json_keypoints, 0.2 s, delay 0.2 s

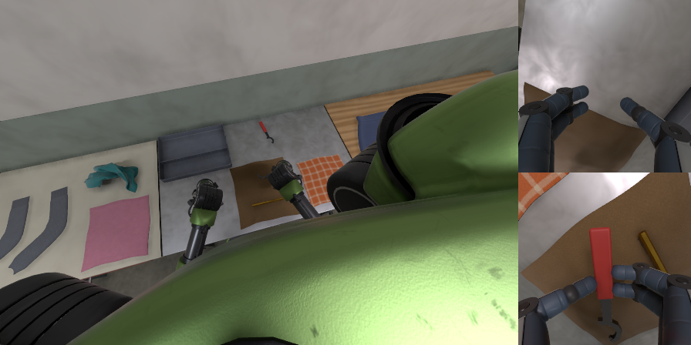R 305 -231 71, 0 -1 -100, -76 64 0, 15, tips 0 -17 128, 12 16 130, -12 15 131. L 341 80 101, 0 0 -100, 98 17 0, 40, tips 0 29 145, 12 -28 147, -12 -28 147. Base. Head -24 67. Camera 84 -24 861, 35 -16 -92, -40 -91 0
{"right": {"points": [305.8, -229.8, 190.8, 318.9, -242.1, 70.8, 292.0, -219.4, 70.7], "thumb": [0.0, -17.1, 128.4], "index": [11.5, 15.6, 130.0], "middle": [-11.5, 14.9, 130.5]}, "left": {"points": [341.0, 80.5, 220.8, 370.3, 85.4, 100.8, 311.7, 75.0, 100.8], "thumb": [0.0, 28.6, 145.4], "index": [11.5, -28.0, 146.9], "middle": [-11.5, -28.0, 146.9]}, "base": [0.0, 0.0, 0.000], "head": [-0.415, 1.176]}

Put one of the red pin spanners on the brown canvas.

{"right": {"points": [287.9, -194.2, 188.0, 297.6, -197.9, 68.1, 278.6, -190.9, 68.0], "thumb": [0.0, -10.8, 125.7], "index": [11.5, 9.8, 127.1], "middle": [-11.5, 9.2, 128.1]}, "left": {"points": [340.9, 80.5, 220.8, 370.4, 85.4, 100.8, 311.7, 75.0, 100.8], "thumb": [0.0, 28.8, 145.4], "index": [11.5, -27.9, 147.0], "middle": [-11.5, -27.9, 147.0]}, "head": [-0.414, 1.173]}
